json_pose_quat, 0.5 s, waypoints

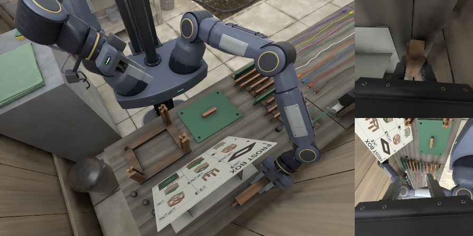R 312 -79 440, 21 62 -76, -94 -9 -34, 52. L 680 168 39, 18 -64 -75, 98 17 9, 29. Base. Camera 646 -93 777, -46 11 -88, 39 92 -9
{"right": {"position": [0.312, -0.079, 0.440], "rotation": [0.326, -0.729, 0.590, 0.118], "gripper": 0.052}, "left": {"position": [0.680, 0.168, 0.039], "rotation": [0.297, 0.615, 0.703, -0.197], "gripper": 0.029}, "base": [0.000, 0.000, 0.000]}

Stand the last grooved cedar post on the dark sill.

{"left": {"position": [0.654, 0.234, 0.119], "rotation": [0.298, 0.615, 0.703, -0.198], "gripper": 0.000}}
